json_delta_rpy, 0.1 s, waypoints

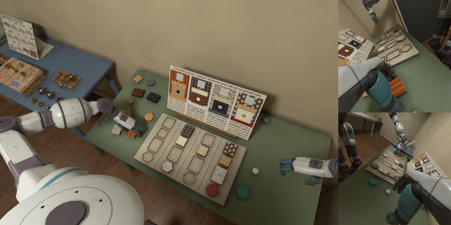R 567 -441 202, -1 -1 -100, 7 100 -1, 70, tips 22 12 153, 34 103 155, 9 103 154. L 483 413 20, 0 0 -100, -20 98 0, 72, tips 22 -12 153, 34 -104 155, 9 -104 154. Base. Camera 160 -197 1143, 41 35 -84, 49 -86 -13

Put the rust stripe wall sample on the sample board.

{"right": {"position": {"x": -0.4, "y": 0.8, "z": -0.3}, "grip": 0.60, "thumb": {"thumb_x": 0.1, "thumb_y": 0.0, "thumb_z": 0.0}, "index": {"index_x": 0.0, "index_y": 0.7, "index_z": 0.0}, "middle": {"middle_x": 0.0, "middle_y": -0.2, "middle_z": 0.0}}, "left": {"position": {"x": 0.0, "y": 0.0, "z": 1.1}, "rotation": {"roll": 0.0, "pitch": 0.0, "yaw": -0.5}, "thumb": {"thumb_x": 0.1, "thumb_y": 0.4, "thumb_z": 0.1}, "index": {"index_x": 0.0, "index_y": 0.6, "index_z": 0.0}, "middle": {"middle_x": 0.1, "middle_y": -0.9, "middle_z": 0.2}}, "base": {"forward": -0.9, "left": -0.6, "turn_left": 0.0}}
